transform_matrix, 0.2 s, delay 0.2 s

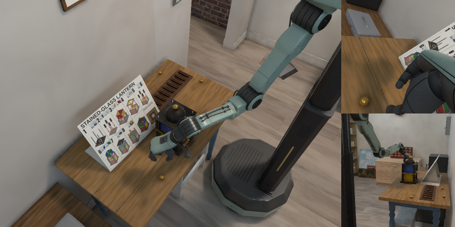R 371 618 131, -1 -1 -100, 82 57 -1, 24, tips 19 26 148, 20 85 150, 8 52 89, -13 48 80. Base. Camera -16 1113 1285, 34 -51 -79, -82 -57 1
matrix: -0.567 0.824 -0.005 0.371 0.824 0.567 -0.012 0.618 -0.007 -0.011 -1.000 0.131; gripper: 0.024; thumb: 0.019 0.026 0.148; index: 0.020 0.085 0.150; middle: 0.008 0.052 0.089; ring: -0.013 0.048 0.080
base: 0.000 0.000 0.000

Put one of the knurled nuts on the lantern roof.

matrix: -0.671 0.742 -0.002 0.369 0.742 0.671 0.002 0.626 0.002 0.000 -1.000 0.072; middle: 0.008 0.053 0.089
